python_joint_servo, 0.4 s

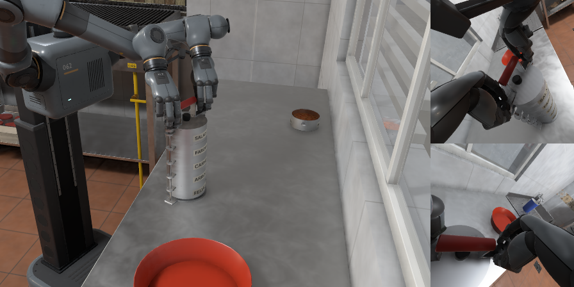R joints 142 55 -125 116 96 -70 110, 573 -111 269, 0 0 -100, 82 -58 0, 20, tips 17 29 123, 25 65 124, 6 65 124, -14 42 56. L joints 87 61 -62 91 -87 67 -168, 577 36 269, 0 1 -100, -78 63 0, 19, tips 17 -29 123, 25 -64 124, 6 -66 124, -14 -42 57. Torso joints 671. Base. Camera 1217 -935 764, -45 75 -47, 85 53 3
right.servo_j([2.480, 0.953, -2.176, 2.022, 1.678, -1.213, 1.925])
right.gripper.move(0.020)
right.move_thumb(0.017, 0.029, 0.123)
right.move_index(0.025, 0.065, 0.124)
right.move_middle(0.006, 0.065, 0.124)
right.move_ring(-0.014, 0.042, 0.056)
left.servo_j([1.523, 1.066, -1.089, 1.588, -1.523, 1.164, -2.936])
left.gripper.move(0.019)
left.move_thumb(0.017, -0.029, 0.123)
left.move_index(0.025, -0.064, 0.124)
left.move_middle(0.006, -0.066, 0.124)
left.move_ring(-0.014, -0.042, 0.057)
torso.move(0.671)
base.move(0.000, 0.000, 0.000)

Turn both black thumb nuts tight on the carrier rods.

right.servo_j([2.470, 1.017, -2.176, 2.060, 1.617, -1.146, 1.808])
right.gripper.move(0.023)
right.move_thumb(0.017, 0.028, 0.123)
right.move_index(0.025, 0.066, 0.125)
right.move_middle(0.006, 0.066, 0.124)
right.move_ring(-0.013, 0.042, 0.057)
left.servo_j([1.526, 1.064, -1.091, 1.586, -1.528, 1.165, -2.925])
left.gripper.move(0.022)
left.move_thumb(0.017, -0.028, 0.123)
left.move_index(0.025, -0.065, 0.124)
left.move_middle(0.006, -0.067, 0.124)
left.move_ring(-0.013, -0.042, 0.057)
